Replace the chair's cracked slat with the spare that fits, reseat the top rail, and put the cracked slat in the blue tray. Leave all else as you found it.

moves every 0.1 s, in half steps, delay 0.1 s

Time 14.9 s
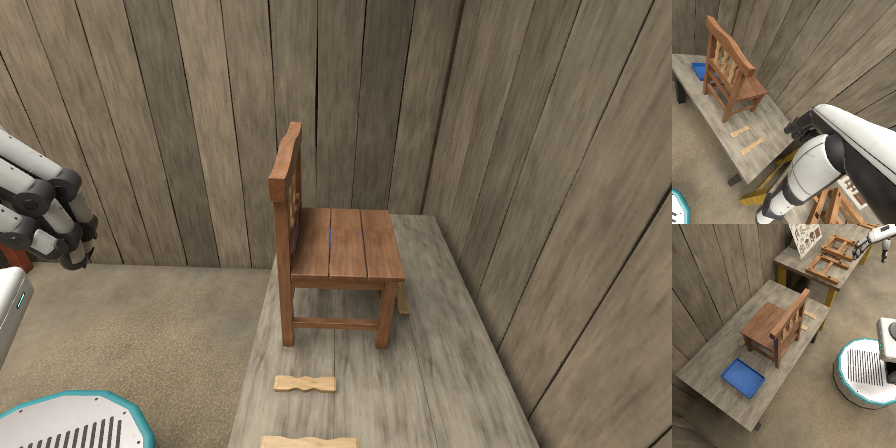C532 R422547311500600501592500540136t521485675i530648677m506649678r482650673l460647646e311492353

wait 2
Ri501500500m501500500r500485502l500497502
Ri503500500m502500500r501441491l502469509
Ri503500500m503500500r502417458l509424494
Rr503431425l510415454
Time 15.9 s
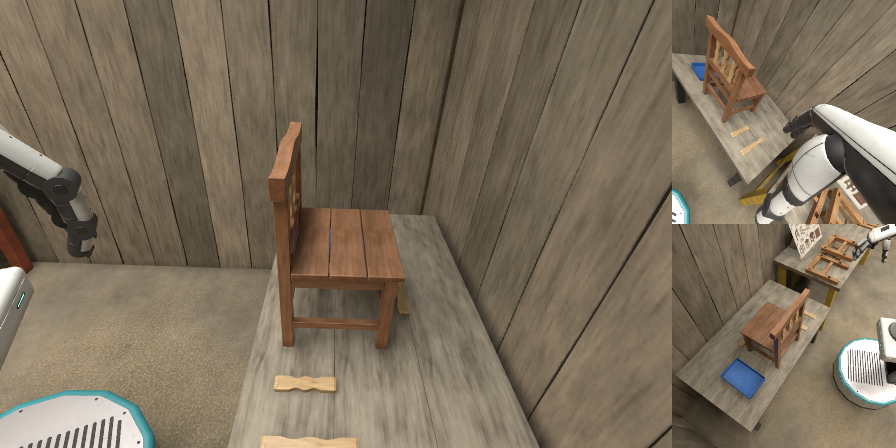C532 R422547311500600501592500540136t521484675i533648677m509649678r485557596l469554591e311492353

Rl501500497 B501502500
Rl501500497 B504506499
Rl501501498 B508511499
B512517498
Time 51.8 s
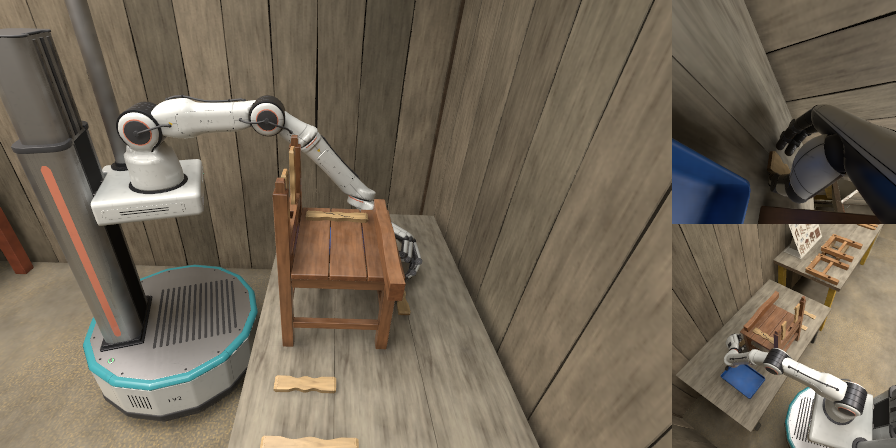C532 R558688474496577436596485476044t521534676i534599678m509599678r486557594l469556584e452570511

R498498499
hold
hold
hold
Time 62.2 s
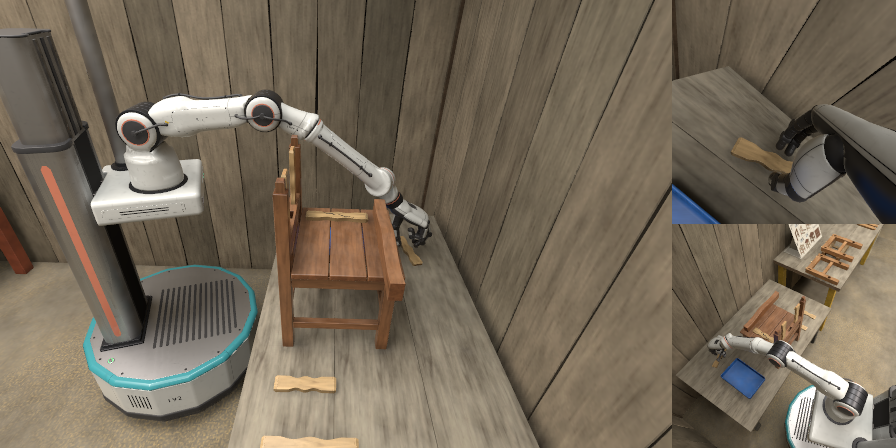C532 R573683514500600500599500511042t521535677i534598678m509598677r486557594l469556584e452565503

R503504502501490498500
R505504503501490498500
R503504502501490498500
R503504502501490498500
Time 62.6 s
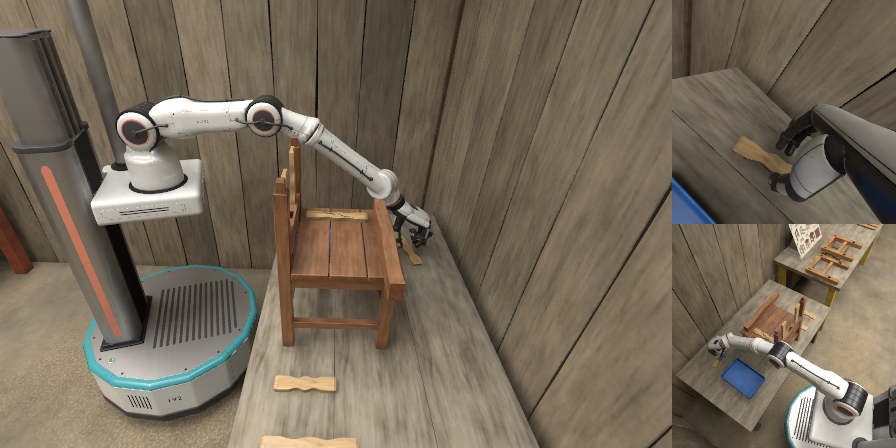C532 R574684514501600500598499519042t521535677i534598678m509598677r486557594l469556584e452569502

R503504502501492498500
R502508501
R498510499
R498508499
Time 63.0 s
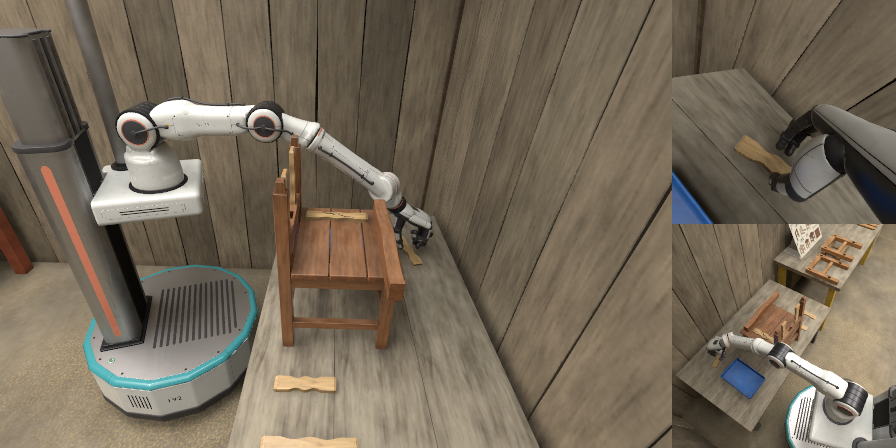C532 R575686515501600500597499525042t521535677i534598678m509598677r486557594l469556584e452572501

R498508499
R498510499
R498510499
R500508500
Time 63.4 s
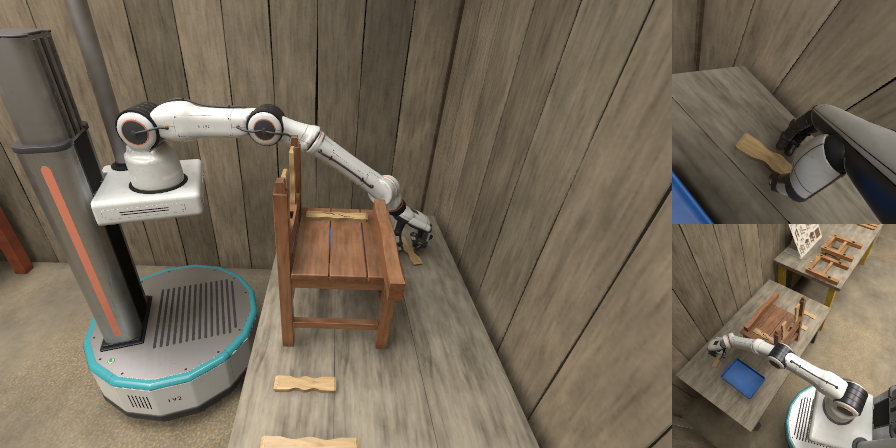C532 R575688515501600500597499525042t521535677i534598678m509598677r486557594l469556584e453574501

R500506500
R497498500
hold
hold
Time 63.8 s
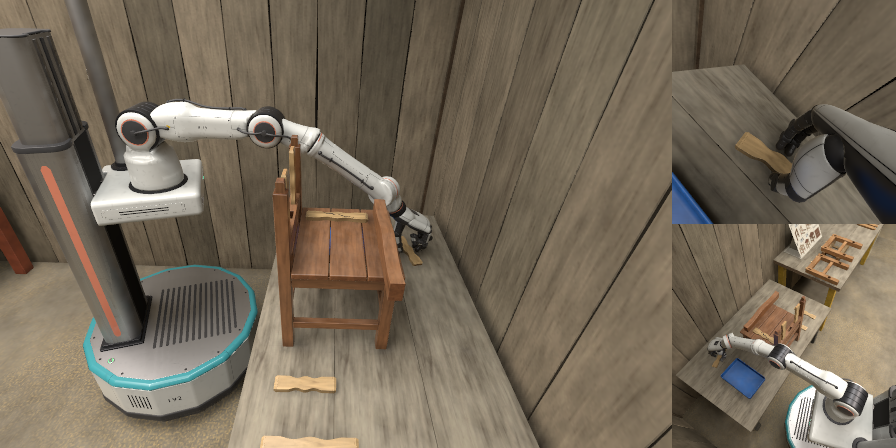C532 R575689515501600500597499525042t521535677i534598678m509598677r486557594l469556584e453576501

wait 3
R498502499
R498506499
R497508500
hold
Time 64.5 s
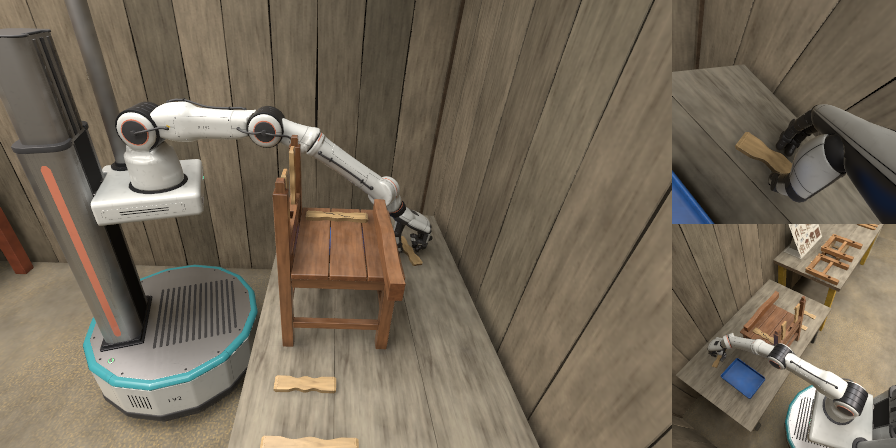C532 R575689515501600501597499524043t522534677i534598678m509598677r486557594l469556584e453576501

R497508500500500500500
hold
hold
R497506500t500503500i500497500m500498501
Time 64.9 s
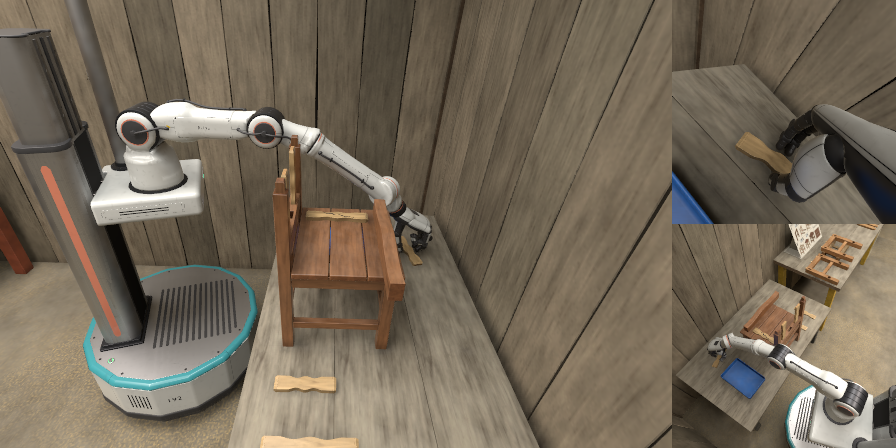C532 R575689515501600500597499524042t521534677i534598678m509598677r486557594l469556584e453576501

Rt500505500i500494500m500496500
Rm500495500
Rt500506500i500494500m500495500
Rt500507500i500494500m500495500
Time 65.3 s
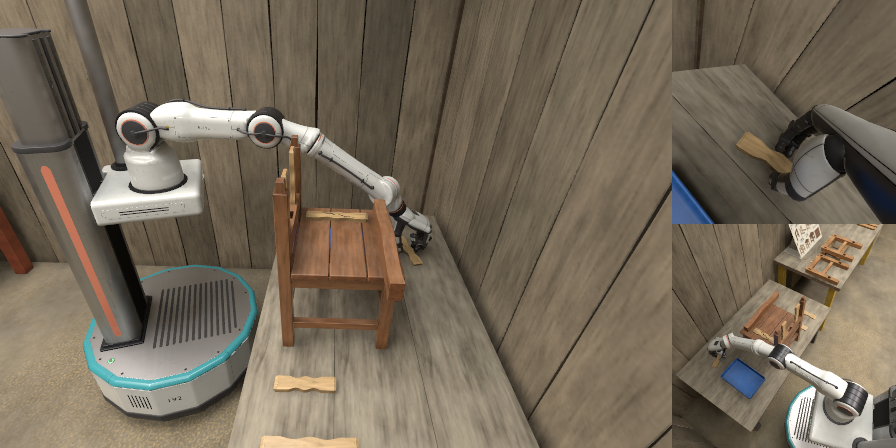C532 R575689515500600500597499524037t521535677i534593678m509593678r486557594l469556584e453576501

Ri500494500m500495500
Rt500508499i500494500m500495500
Rt500505499i499498500m500499500
Rt501511497i499496498m499498498r500500499l501500499
Rt501517496i498494498m499496498r500500496l501501496
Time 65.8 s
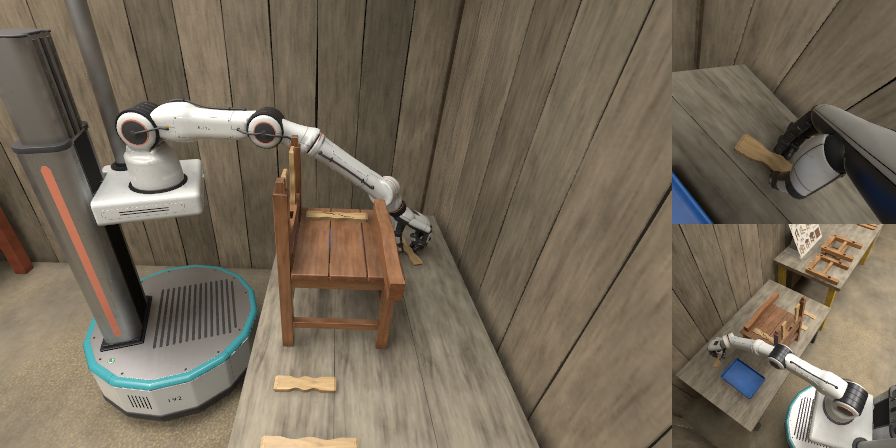C532 R575689515501600500597499524031t521537678i534588679m509589678r486557594l470556584e453576501

Rt502520495i499492497m500494497
R497498500r500500496l501501496
R498486499m500494498r500500496l501501497
R500468500m499493498r500500496l501501497
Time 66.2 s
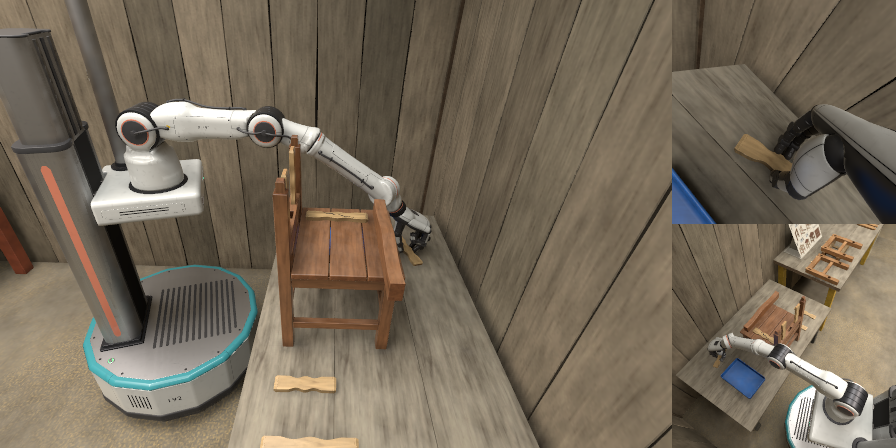C532 R575689515500600500597500525029t521539677i534588678m509589678r486557589l470557580e453576501

R500454500i498491498r500501496l500501497
R499458502r500501496l500500497
R497470500i498491497r500501496l500501497
hold
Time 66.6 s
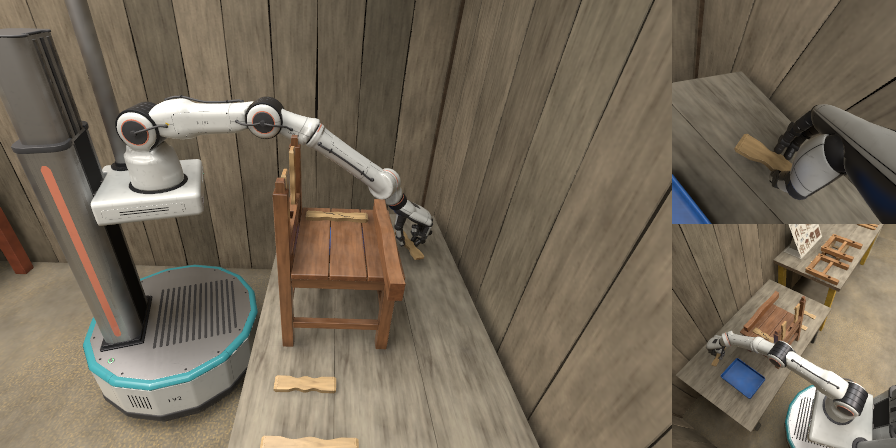C532 R575681515501600500597499524029t521539677i534588679m509589678r486558584l470558576e452569501

R498492499r499501497l500501497
hold
hold
R496494499497498498500t501517496m500493497r500502499
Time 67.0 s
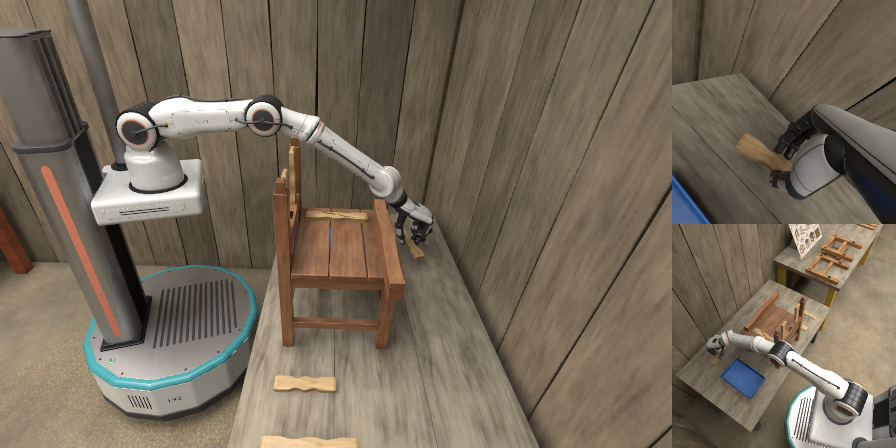C532 R575680515501600500597499524029t521539677i534588678m509589678r486559580l469559572e452567501

R488488499492498497500
R480476501487496494500
R473468500484492491500
R462460498478488487500
